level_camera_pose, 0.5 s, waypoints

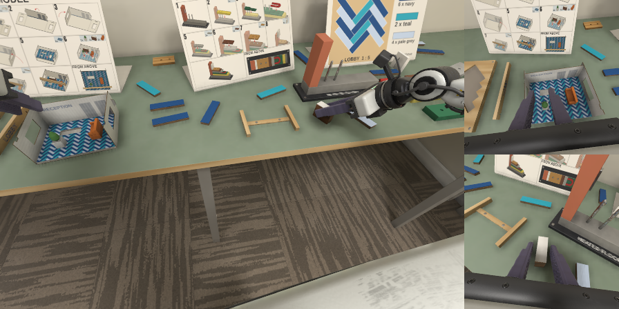R 286 416 513, -42 71 57, 81 0 59, 39. L -479 310 392, -19 77 61, 95 0 30, 32. Base. Camera 450, 0 78 63, 100 0 0
R572604378458571557581500559039 L380577348481577561595500530032 B500500500

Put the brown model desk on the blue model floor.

R572600378459571558582500558000 L380578348481577561595501530032
